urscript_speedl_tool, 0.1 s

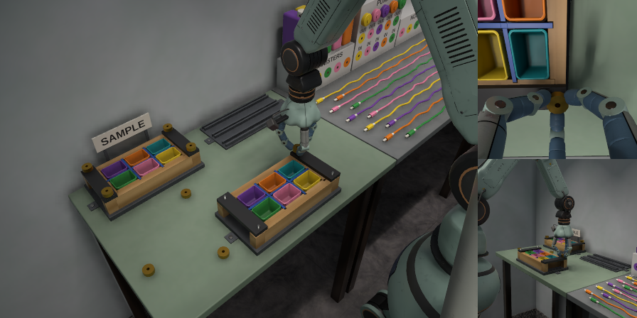R 117 635 743, 0 100 0, -16 0 99, 18, tips 0 -17 146, 15 9 146, -15 8 146. Base. Camera 1496, -3 67 74, 100 5 0

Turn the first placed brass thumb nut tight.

speedl(in_tool([0.000, 0.000, 0.000, 0.03, -0.02, 1.94]), a=5)
rq_move(212)
set_thumb([0.000, 0.000, 0.000])
set_index([0.000, 0.000, 0.000])
set_middle([0.000, 0.000, 0.000])
set_base([0.000, 0.000, 0.00])
